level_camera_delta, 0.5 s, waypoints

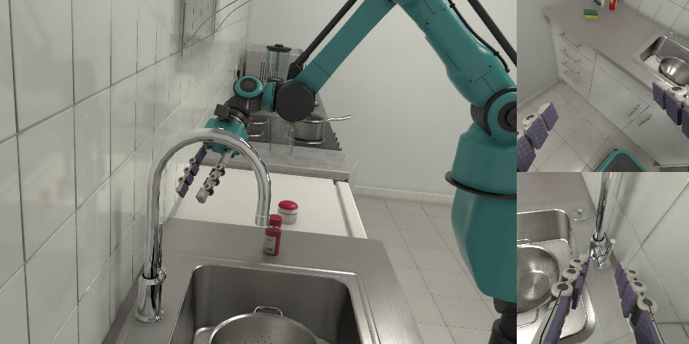R -91 372 944, -35 64 -68, -88 3 48, 36. L 726 273 656, -71 56 -42, -66 -35 67, 116. Camera 578, 3 32 95, 100 -10 0

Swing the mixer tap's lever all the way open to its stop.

R452551447500500501500 L500500500500500500500
